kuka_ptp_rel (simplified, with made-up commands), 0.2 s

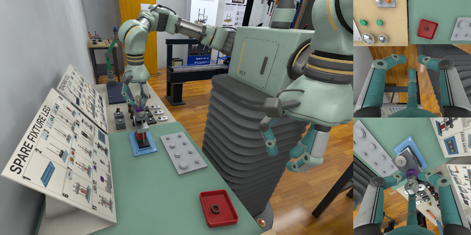R joints 108 27 -110 94 -103 93 -81, 524 -128 209, 0 0 -100, 43 -90 0, 31, tips 0 -24 147, 21 11 146, -20 12 146. L joints 131 73 -112 127 -111 120 -48, 339 356 290, -1 0 -100, 49 -87 0, 29, tips 0 23 146, 20 -11 146, -20 -11 146. Torso joints 360. Base. Camera 630 490 505, -35 -79 -51, -92 38 4

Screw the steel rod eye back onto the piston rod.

R: PTP_REL {A1 0.73, A2 -0.23, A3 -1.29, A4 0.09, A5 1.26, A6 -1.33, A7 -24.21}
R: GRIP(31.3)
L: GRIP(29.2)
